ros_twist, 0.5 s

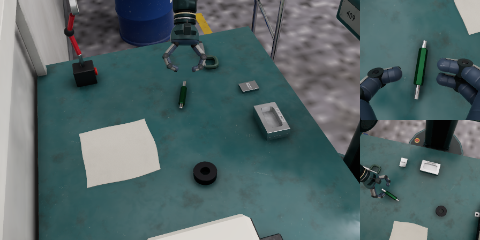R 520 -180 883, 21 66 -72, 98 -17 13, 36, tips 0 -26 109, 10 24 109, -10 24 109. Camera 711 613 1555, -14 -67 -73, -97 26 -5

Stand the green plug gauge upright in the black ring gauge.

twist: {linear: {x: 0.007, y: 0.009, z: -0.043}, angular: {x: -0.02, y: -0.03, z: 0.03}}
gripper: {position: 0.036}
thumb: {thumb_x: 0.000, thumb_y: 0.000, thumb_z: 0.000}
index: {index_x: 0.000, index_y: 0.000, index_z: 0.000}
middle: {middle_x: 0.000, middle_y: 0.000, middle_z: 0.000}
